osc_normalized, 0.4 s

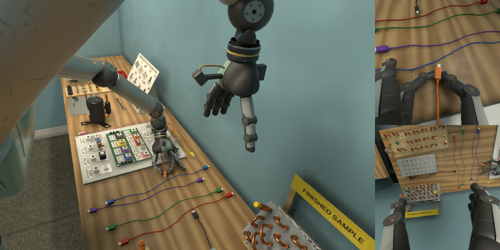R 540 -147 522, 0 0 -100, 0 100 0, 126, tips 0 -75 145, 23 74 147, 0 74 147, -23 74 147. L 526 283 19, -10 -71 -70, -98 20 -7, 6, tips 0 14 144, 23 -86 142, 0 -10 145, -23 -89 140. Base. Camera 262 -538 807, 34 78 -53, 92 -38 5

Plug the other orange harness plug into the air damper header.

[-0.002, 0.003, 0.001, 0.000, 0.000, 0.000, -1.00, 0.000, 0.000, 0.000, 0.000, 0.000, 0.000, 0.000, 0.000, 0.000, 0.000, 0.000, 0.000, -0.004, 0.001, 0.455, 0.000, 0.000, 0.000, 1.00, 0.000, 0.068, 0.044, 0.000, 0.007, 0.003, 0.000, -0.088, 0.072, 0.000, 0.003, 0.007, 0.000, 0.000, 0.000]
